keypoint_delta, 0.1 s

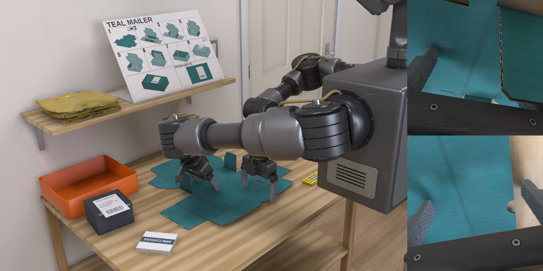R 147 689 1200, -3 100 3, 68 4 -74, 110. L -26 696 1279, 34 88 32, -68 0 74, 90. Camera 714, -2 37 93, 100 6 0

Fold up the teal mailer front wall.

R497508504500501500500501500 L500509500497500503503500497
